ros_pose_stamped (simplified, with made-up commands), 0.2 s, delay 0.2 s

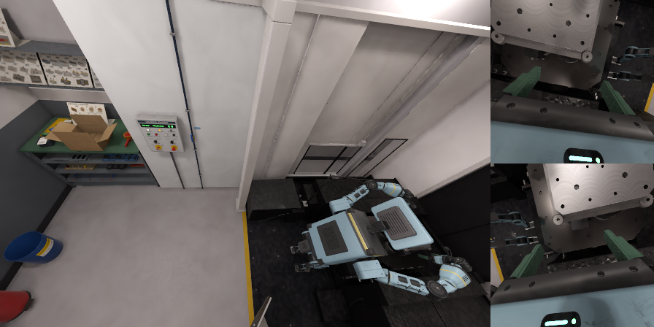R 626 -183 1121, 3 41 -91, 100 1 4, 110. L 627 194 1118, 5 -41 -91, -100 0 -5, 110. Base. Camera -1036 -308 2476, 13 62 -78, 99 -8 11
right_pose: {position: {x: 0.6262, y: -0.1825, z: 1.1209}, orientation: {x: -0.686, y: -0.696, z: -0.163, w: 0.136}}
right_gripper: {position: 0.1100}
left_pose: {position: {x: 0.6266, y: 0.1943, z: 1.1179}, orientation: {x: 0.686, y: -0.697, z: 0.165, w: 0.129}}
left_gripper: {position: 0.1100}
base: {forward: 0.0000, left: 0.0000, turn_left: 0.000}

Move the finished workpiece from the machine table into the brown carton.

right_pose: {position: {x: 0.6862, y: -0.1697, z: 1.0550}, orientation: {x: -0.683, y: -0.688, z: -0.188, w: 0.160}}
left_pose: {position: {x: 0.6849, y: 0.1849, z: 1.0517}, orientation: {x: 0.684, y: -0.689, z: 0.188, w: 0.152}}
